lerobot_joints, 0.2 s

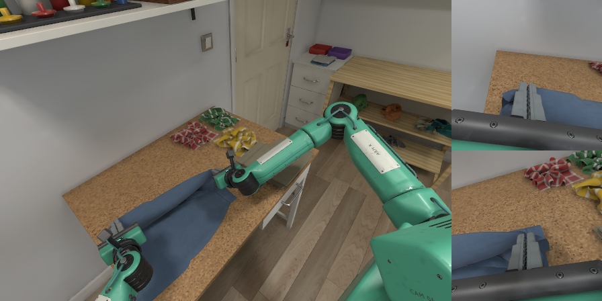R joints 103 28 -117 108 -153 68 -74, 709 -89 891, 88 1 -47, 1 -100 0, 3. L joints 77 64 -85 120 7 -57 85, 686 308 943, 97 1 -25, 1 -100 1, 2. Torso joints 504. Base. Camera 170 239 1555, 61 -44 -66, -61 -79 -4
{"right_j1.pos": 102.5, "right_j2.pos": 27.7, "right_j3.pos": -116.6, "right_j4.pos": 108.4, "right_j5.pos": -153.3, "right_j6.pos": 68.4, "right_j7.pos": -74.4, "right_grip.pos": 3, "left_j1.pos": 76.7, "left_j2.pos": 64.0, "left_j3.pos": -84.9, "left_j4.pos": 120.1, "left_j5.pos": 6.7, "left_j6.pos": -56.7, "left_j7.pos": 84.7, "left_grip.pos": 2, "t1.pos": 504.3, "forward.pos": 0.0, "left.pos": 0.0, "turn_left.pos": 0.0}

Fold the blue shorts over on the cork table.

{"right_j1.pos": 102.5, "right_j2.pos": 28.2, "right_j3.pos": -116.7, "right_j4.pos": 109.5, "right_j5.pos": -153.7, "right_j6.pos": 69.0, "right_j7.pos": -74.0, "right_grip.pos": 4, "left_j1.pos": 76.1, "left_j2.pos": 65.8, "left_j3.pos": -85.4, "left_j4.pos": 122.5, "left_j5.pos": 5.6, "left_j6.pos": -57.3, "left_j7.pos": 85.7, "left_grip.pos": 4, "t1.pos": 504.0, "forward.pos": -0.1, "left.pos": 0.0, "turn_left.pos": 0.0}
